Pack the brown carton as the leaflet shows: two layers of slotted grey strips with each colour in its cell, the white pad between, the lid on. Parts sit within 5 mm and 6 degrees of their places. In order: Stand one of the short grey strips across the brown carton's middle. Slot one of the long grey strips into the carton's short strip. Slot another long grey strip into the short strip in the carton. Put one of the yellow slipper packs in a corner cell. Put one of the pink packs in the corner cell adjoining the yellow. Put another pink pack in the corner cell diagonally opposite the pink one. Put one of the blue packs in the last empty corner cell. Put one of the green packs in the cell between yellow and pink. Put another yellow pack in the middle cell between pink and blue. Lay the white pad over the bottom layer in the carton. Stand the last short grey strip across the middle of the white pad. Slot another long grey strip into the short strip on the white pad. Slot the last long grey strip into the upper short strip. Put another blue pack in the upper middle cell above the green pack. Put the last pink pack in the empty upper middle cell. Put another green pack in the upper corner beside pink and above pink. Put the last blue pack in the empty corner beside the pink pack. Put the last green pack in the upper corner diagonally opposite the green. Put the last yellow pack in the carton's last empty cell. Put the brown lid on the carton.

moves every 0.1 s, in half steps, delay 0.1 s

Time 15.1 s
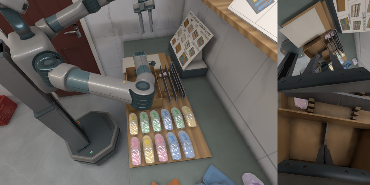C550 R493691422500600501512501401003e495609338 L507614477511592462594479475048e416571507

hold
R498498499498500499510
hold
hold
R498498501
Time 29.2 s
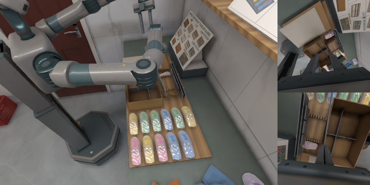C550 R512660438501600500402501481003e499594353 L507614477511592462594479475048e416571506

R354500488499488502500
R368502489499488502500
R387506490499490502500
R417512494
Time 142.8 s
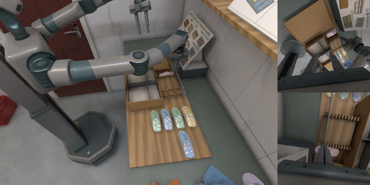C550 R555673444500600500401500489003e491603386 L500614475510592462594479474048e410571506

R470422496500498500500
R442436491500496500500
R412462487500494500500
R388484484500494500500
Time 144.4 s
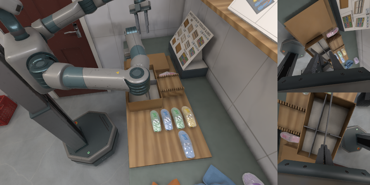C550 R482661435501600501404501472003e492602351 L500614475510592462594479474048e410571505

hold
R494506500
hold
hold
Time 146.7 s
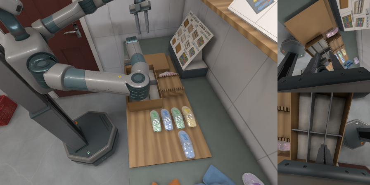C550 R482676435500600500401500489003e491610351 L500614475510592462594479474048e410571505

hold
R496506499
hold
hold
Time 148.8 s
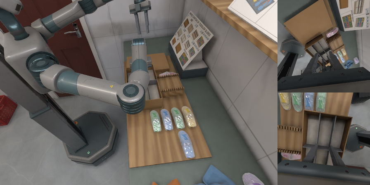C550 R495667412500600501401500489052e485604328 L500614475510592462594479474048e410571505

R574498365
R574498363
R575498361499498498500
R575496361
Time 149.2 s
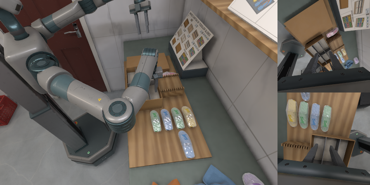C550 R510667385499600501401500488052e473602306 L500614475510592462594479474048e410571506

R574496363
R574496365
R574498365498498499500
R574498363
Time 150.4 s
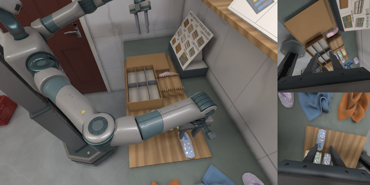C550 R550669313499600501401499485052e467601298 L500614475510592462594479474048e410571506

R526580451
R513578476
R504560493
R500536500
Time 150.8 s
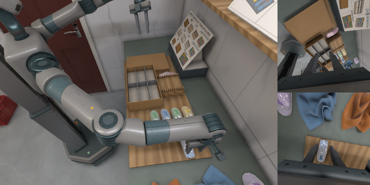C550 R555682304499600501401499485052e470605302 L500614475510592462594479474048e410571506

R498516501
hold
hold
hold
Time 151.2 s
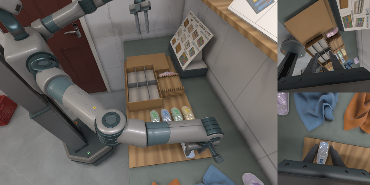C550 R555686304500600500401500485052e470606302 L500614475510592462594479474048e410571506

hold
hold
hold
R497494503
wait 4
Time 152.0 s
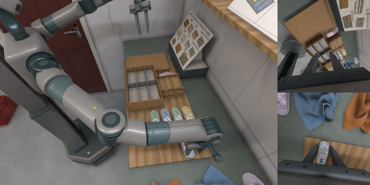C550 R555686304500600500401500485052e470606302 L500614475510592462594479474048e410571506

R494506498
R493518496500504500500
R491532494
R491542495500506500500
R494546498
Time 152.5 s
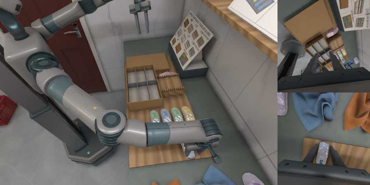C550 R555690303500600500401500487052e470607302 L500614475510592462594479474048e410571506

R496546499
R498536501
R495524503
R496512501
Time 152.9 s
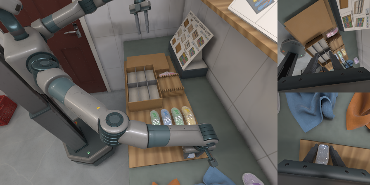C550 R555698303500600500401500489052e471610304 L500614475510592462594479474048e410571506

hold
hold
hold
R496496501500500500495
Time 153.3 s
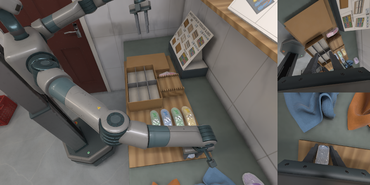C550 R554699303500600500401500489052e471610304 L500614475510592462594479474048e410571506

hold
R496496501500500500495
hold
R498496501501500498495
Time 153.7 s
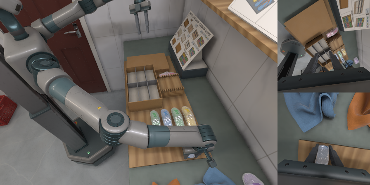C550 R554699303500600500401500488043e471610304 L500614475510592462594479474048e410571506

hold
R496496501500500500495
R496496501
hold
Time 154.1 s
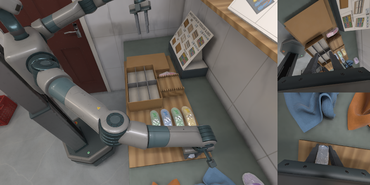C550 R554699303500600500401500488042e471610304 L500614475510592462594479474048e410571506

R498496501500500500505
hold
hold
R496482499
R496464499
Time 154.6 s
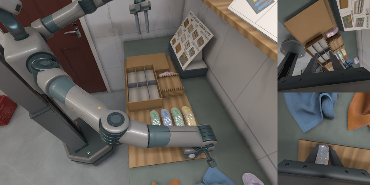C550 R555699303500600500401500488042e471610304 L500614475510592462594479474048e410571506

R496430499
R495402503
R494376509
R487364517
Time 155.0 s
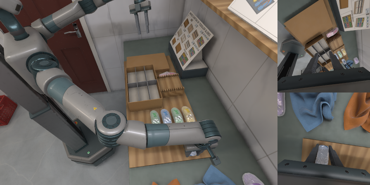C550 R554684303500600500401500488042e469605301 L500614475510592462594479474048e410571506

R473376545
R457398575
R443436605
R434468623
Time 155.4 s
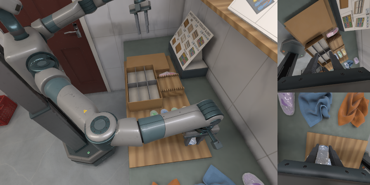C550 R549665314501600500401501489042e465600295 L500614475510592462594479474048e410571506

R429490632
R427498634
R426498635
R426500635e516498517 Le505504489
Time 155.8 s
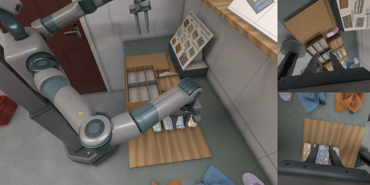C550 R539664334501600499401501489042e463600294 L500614475510592462594479474048e410571506

R426500637
R428500638
R426500637
R426500635
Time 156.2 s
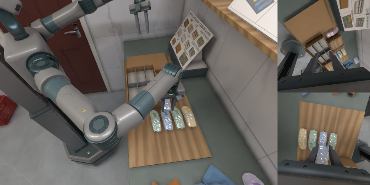C550 R527664358501600499401501489042e466600296 L500614475510592462594479474048e410571506

R426500635
R427498634
R427498634e551506574
R429498634e552500582
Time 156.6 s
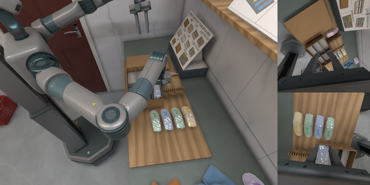C550 R513664384500600500401500489042e475602308 L500614475510592462594479474048e410571506

R429498634e552502591
R429498632
R430498630
R433498625
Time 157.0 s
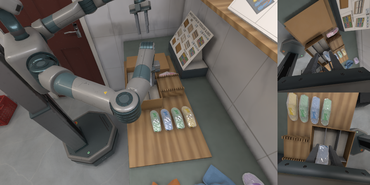C550 R502665408500600500401500489042e484602325 L500614475510592462594479474048e410571505

R440504608
R451510588
R467518555
R483520526
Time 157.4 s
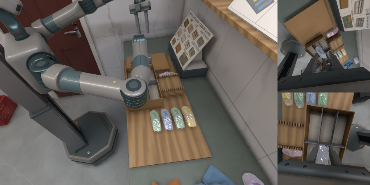C550 R493666424500600500401500489042e489604340 L500614475510592462594479474048e410571505

R492516508
hold
hold
hold
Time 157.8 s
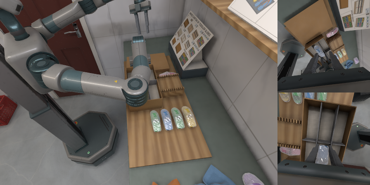C550 R493669425500600500401500489042e489606340 L500614475510592462594479474048e410571505

R497502503486500496500
R497508505474500495500
R497512512460500493500
R496514514454500494500e518482619
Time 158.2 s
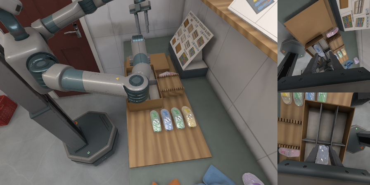C550 R492670426501600491401500488042e490605345 L500614475510592462594479474048e410571505

R495514511456500494500e513470613
R496510507464500495500e507464597
R497504503478500496500e503476559
hold
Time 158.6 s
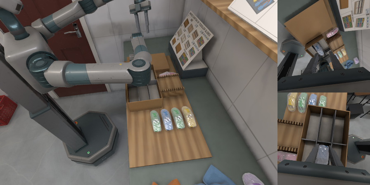C550 R492673428504594465401500489042e493600366 L500614475510592462594479474048e410571506

hold
hold
hold
hold
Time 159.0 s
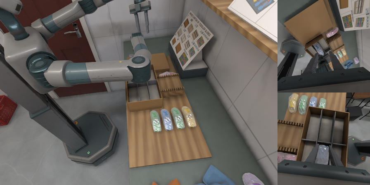C550 R492673428504593465401500489042e493600367 L500614475510592462594479474048e410571505

hold
R496500501
hold
hold
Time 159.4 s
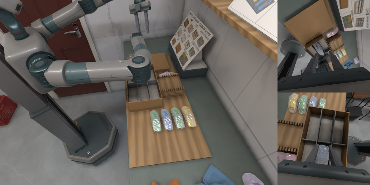C550 R492673428504593465401500488042e493600367 L500614475510592462594479474048e410571505

hold
R498498499500500500510
R498498499500500500507
hold
hold
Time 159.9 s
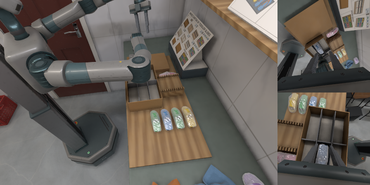C550 R492673428504593465401500488049e493600367 L500614475510592462594479474048e410571505

R496496501502500499500
R496486501510500501500e499482479 Le505502489
R498472501520502501500e498464460
R506460508524514502500e497462456
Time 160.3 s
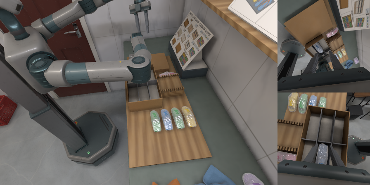C550 R492671428504595470401500489049e493597364 L500614475510592462594479474048e410571505

R518458517525530500500
R535470532519550499500
R548484544515566500500
R556494552511576499500
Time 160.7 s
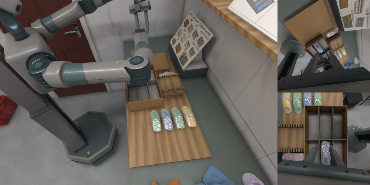C550 R498666432498598482401500515049e493594360 L500614475510592462594479474048e410571505

R558498553511580497500
R561500552510580494500
R561498550510580492500
R561498550509580490500
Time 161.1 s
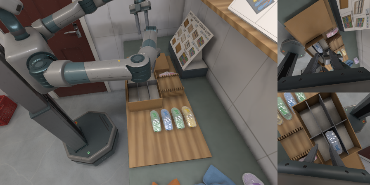C550 R509666441492599490420500560049e493596366 L500614475510592462594479474048e410571505

R563498552509580490500
R563498552507580489500
R563498550506580487500
R562500548504578486500
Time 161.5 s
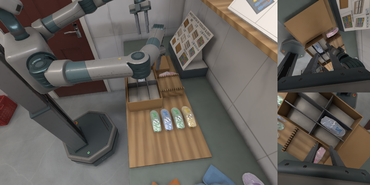C550 R519666449494600497452500588049e493596370 L500614475510592462594479474048e410571505

R557504542503570488500
R538510529502548492500
R519516515502526494500
R505514505
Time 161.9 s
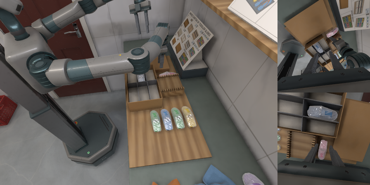C550 R529668456499600499490500599049e492597379 L500614475510592462594479474048e410571505

hold
hold
hold
hold
hold
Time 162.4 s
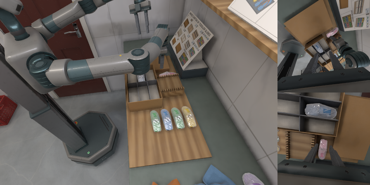C550 R529669456500600500491500600049e492598379 L500614475510592462594479474048e410571505

hold
R496496499
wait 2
R496512499500500500504
R498532499
R498564499500498500500
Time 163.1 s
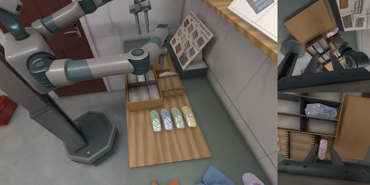C550 R529670456500600500490500600053e492599379 L500614475510592462594479474048e410571505

R498586499
R496594499500496500500
R496588499
R496576501
